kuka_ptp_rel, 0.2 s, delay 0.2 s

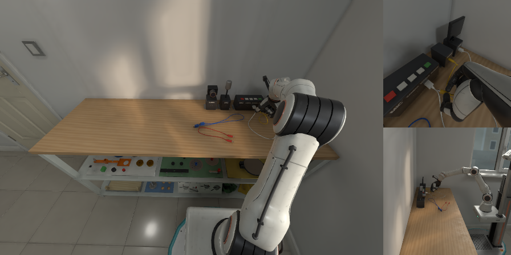R joints 24 29 83 -22 45 54, 744 -282 52, 30 32 -90, 28 -93 -24, 0, tips 25 52 155, 26 78 156, 9 64 89, -15 61 79, -31 59 72. Torso joints 365. Base. Camera 23 158 614, 71 2 -71, 3 -100 0

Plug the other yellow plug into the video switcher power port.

PTP_REL {A1 -0.73, A2 4.78, A3 -7.45, A4 -3.60, A5 6.41, A6 4.73}
GRIP(0.4)
